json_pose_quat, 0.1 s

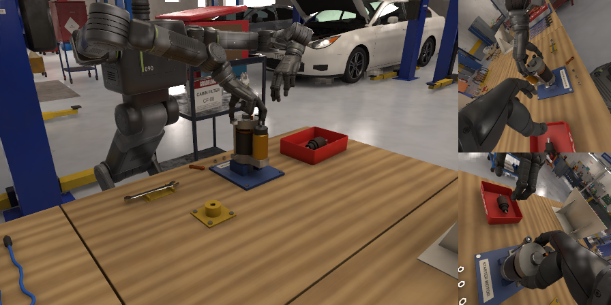R 463 48 986, 0 0 -100, 81 59 0, 72, tips 16 4 125, 24 90 126, 6 91 125, -10 42 56, -22 42 51. L 460 240 1032, 0 0 -100, -21 98 0, 66, tips 15 -6 124, 24 -87 125, 6 -87 126, -10 -40 66, -21 -39 60. Base. Camera 1147 -740 1312, -64 66 -39, 72 69 -2
{"right": {"position": [0.463, 0.048, 0.986], "rotation": [0.000, -0.453, -0.891, 0.001], "gripper": 0.072, "thumb": [0.016, 0.004, 0.125], "index": [0.024, 0.090, 0.126], "middle": [0.006, 0.091, 0.125], "ring": [-0.010, 0.042, 0.056], "little": [-0.022, 0.042, 0.051]}, "left": {"position": [0.460, 0.240, 1.032], "rotation": [0.001, 0.106, -0.994, 0.001], "gripper": 0.066, "thumb": [0.015, -0.006, 0.124], "index": [0.024, -0.087, 0.125], "middle": [0.006, -0.087, 0.126], "ring": [-0.010, -0.040, 0.066], "little": [-0.021, -0.039, 0.060]}, "base": [0.000, 0.000, 0.000]}

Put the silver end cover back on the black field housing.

{"right": {"position": [0.463, 0.048, 0.979], "rotation": [0.000, -0.453, -0.892, 0.000], "gripper": 0.058, "thumb": [0.016, 0.034, 0.122], "index": [0.023, 0.075, 0.126], "middle": [0.007, 0.076, 0.123], "ring": [-0.011, 0.042, 0.056]}, "left": {"gripper": 0.067}}
